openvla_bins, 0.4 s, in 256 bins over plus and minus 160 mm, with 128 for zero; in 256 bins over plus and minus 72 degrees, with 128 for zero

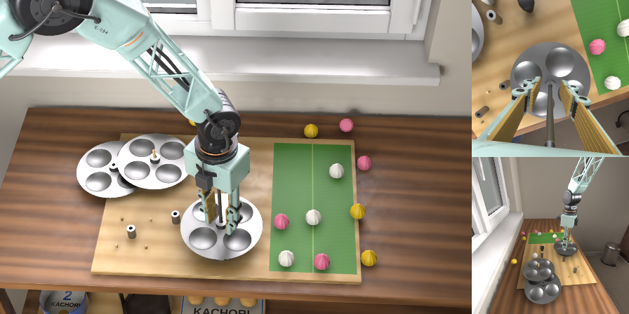R -34 141 1791, 2 66 75, 84 40 -38, 46. Base. Camera 1509, -2 -67 -75

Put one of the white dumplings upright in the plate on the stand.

133 106 118 128 128 128 78 128 128 128
